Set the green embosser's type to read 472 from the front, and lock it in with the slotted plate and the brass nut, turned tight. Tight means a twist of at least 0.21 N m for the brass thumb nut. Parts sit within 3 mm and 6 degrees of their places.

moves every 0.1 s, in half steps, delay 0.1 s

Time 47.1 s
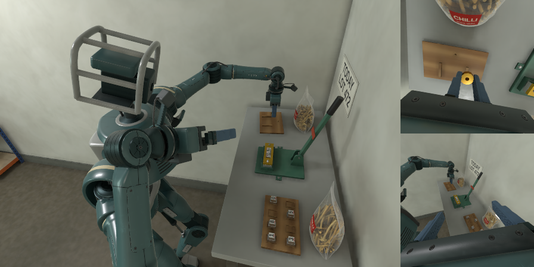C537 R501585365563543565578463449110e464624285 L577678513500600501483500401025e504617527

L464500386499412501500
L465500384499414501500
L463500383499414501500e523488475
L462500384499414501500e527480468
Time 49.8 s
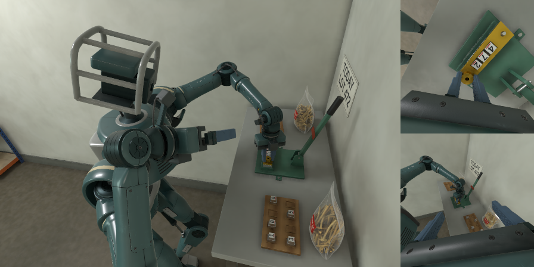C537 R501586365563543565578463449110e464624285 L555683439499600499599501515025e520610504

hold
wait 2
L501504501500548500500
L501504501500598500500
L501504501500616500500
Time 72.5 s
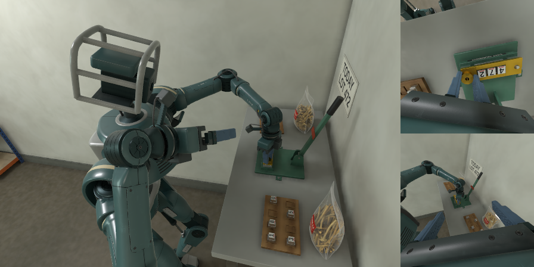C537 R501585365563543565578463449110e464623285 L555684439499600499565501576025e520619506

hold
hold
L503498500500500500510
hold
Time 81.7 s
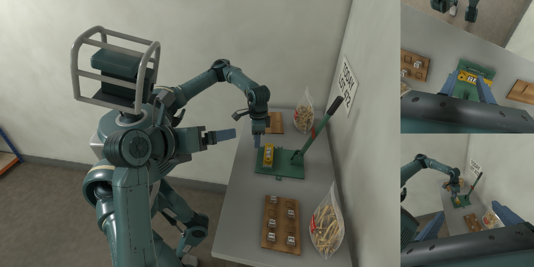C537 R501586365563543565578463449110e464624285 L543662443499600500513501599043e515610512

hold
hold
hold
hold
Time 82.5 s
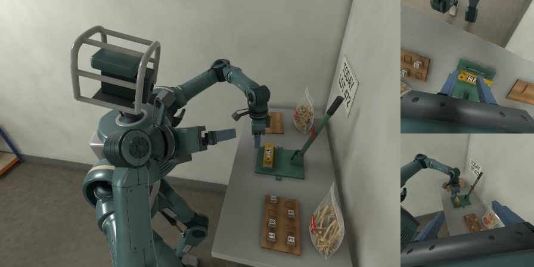C537 R501586365563543565578463449110e464624285 L543662443499600500513501599043e515610512

done
